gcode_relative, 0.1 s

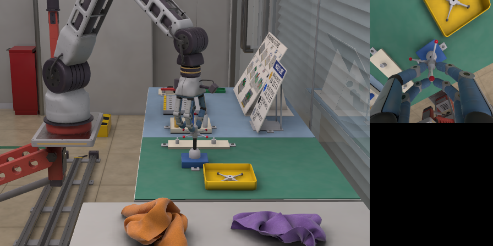R 705 -358 1001, 0 0 -100, -54 -84 0, 18, tips 18 -16 147, 18 17 147, -18 11 144, -18 -9 144. Camera 639 -2116 1534, 3 96 -29, 100 -3 1

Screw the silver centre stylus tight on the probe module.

G91 G1 X-0.4 Y-3.7 Z0.1 A-0.1 B0.2 C11.8 S23.7
M100 (middle) 0.0 1.7 0.2
M100 (ring) 0.0 -1.0 0.2
